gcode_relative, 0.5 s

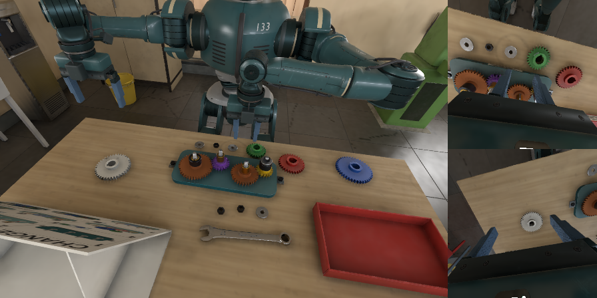R 366 -347 182, 0 -1 -100, -1 100 -1, 110. L 325 52 86, -1 1 -100, 0 100 1, 46. Base. Camera 822 56 502, -71 -10 -69, -16 99 3

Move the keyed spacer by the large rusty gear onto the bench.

T2 G91 G1 X66.0 Y-99.0 Z23.0
